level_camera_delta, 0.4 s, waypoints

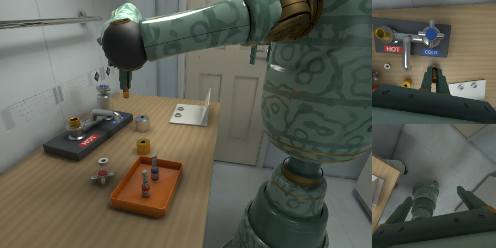R 361 206 1094, 0 100 0, 81 0 58, 110. L -200 242 757, -12 99 6, 46 0 89, 11. Base. Camera 409, 2 45 89, 100 -3 0

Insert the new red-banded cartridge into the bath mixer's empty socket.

R500500500 L388497395499493500489
